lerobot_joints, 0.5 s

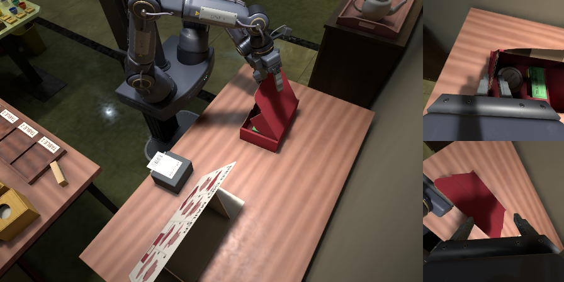R joints -38 31 -13 84 -22 58 -22, 533 -51 284, 33 1 -94, 78 -56 27, 91. L joints -60 52 -51 119 -13 -8 43, 516 92 117, 65 2 -76, 6 -100 3, 20. Torso joints 498. Base. Camera 739 -731 955, -33 45 -83, 86 50 -7
{"right_j1.pos": -37.6, "right_j2.pos": 30.8, "right_j3.pos": -13.3, "right_j4.pos": 84.4, "right_j5.pos": -22.1, "right_j6.pos": 57.9, "right_j7.pos": -22.2, "right_grip.pos": 83, "left_j1.pos": -59.9, "left_j2.pos": 52.3, "left_j3.pos": -50.9, "left_j4.pos": 119.2, "left_j5.pos": -12.7, "left_j6.pos": -8.4, "left_j7.pos": 42.6, "left_grip.pos": 18, "t1.pos": 497.9, "forward.pos": 0.0, "left.pos": 0.0, "turn_left.pos": 0.0}

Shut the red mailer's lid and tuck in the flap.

{"right_j1.pos": -37.9, "right_j2.pos": 31.0, "right_j3.pos": -13.7, "right_j4.pos": 85.0, "right_j5.pos": -22.8, "right_j6.pos": 56.8, "right_j7.pos": -21.2, "right_grip.pos": 83, "left_j1.pos": -67.8, "left_j2.pos": 40.6, "left_j3.pos": -58.7, "left_j4.pos": 126.7, "left_j5.pos": -15.2, "left_j6.pos": -4.4, "left_j7.pos": 38.6, "left_grip.pos": 18, "t1.pos": 497.7, "forward.pos": 0.1, "left.pos": 0.0, "turn_left.pos": 0.0}
